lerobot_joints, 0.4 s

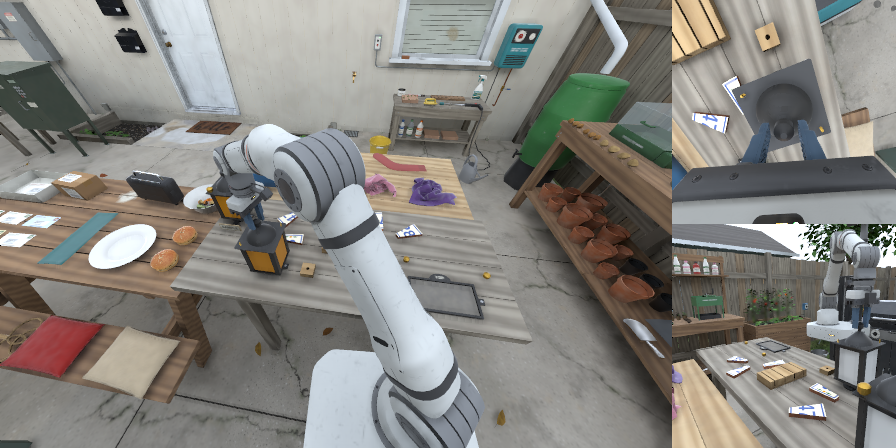R joints -46 37 79 -1 65 -23, 491 447 247, 1 -1 -100, -94 34 -1, 36. Torso joints 577. Base. Camera 4 156 760, 69 5 -72, 7 -100 0
{"j1.pos": -46.2, "j2.pos": 36.9, "j3.pos": 78.5, "j4.pos": -0.6, "j5.pos": 64.6, "j6.pos": -23.4, "grip.pos": 33, "t1.pos": 577.3, "forward.pos": 0.0, "left.pos": 0.0, "turn_left.pos": 0.0}

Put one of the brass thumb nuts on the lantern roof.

{"j1.pos": -45.4, "j2.pos": 34.1, "j3.pos": 77.9, "j4.pos": -0.6, "j5.pos": 67.9, "j6.pos": -24.7, "grip.pos": 37, "t1.pos": 577.3, "forward.pos": 0.1, "left.pos": 0.0, "turn_left.pos": 0.0}
